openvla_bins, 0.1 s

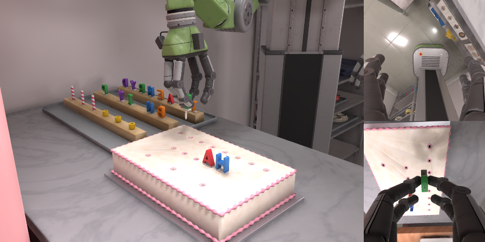R 20 -47 801, 13 96 25, 75 -26 61, 5, tips 18 -10 147, 18 11 147, -18 19 147, -18 -19 147. L 507 -97 937, 1 93 36, -100 0 5, 126, tips 18 74 147, 18 -74 147, -18 -74 147, -18 74 147. Base. Camera 414, -1 -93 -36

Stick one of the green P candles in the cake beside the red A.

132 136 112 128 128 128 0 128 128 128 128 128 128 128 128 128 128 128 128 128 128 128 128 128 128 255 128 128 128 128 128 128 128 128 128 128 128 128 128 128 128
